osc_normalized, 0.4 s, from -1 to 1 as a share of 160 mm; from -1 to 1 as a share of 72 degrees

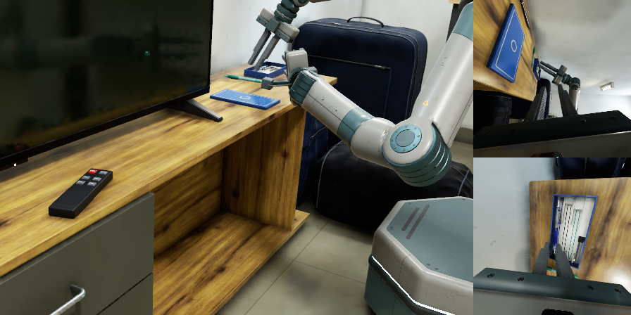R 795 -128 37, 42 15 -90, -91 5 -42, 16. L 567 134 114, 57 -82 0, 17 12 98, 30. Base. Camera -54 1576 453, 43 -82 -37, -87 -48 6

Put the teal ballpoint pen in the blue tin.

[-0.009, 0.142, 0.103, 0.070, 0.142, -0.303, 0.75, 0.000, 0.000, 0.000, 0.000, 0.000, 0.000, 0.54, 0.000, 0.000, 0.000]
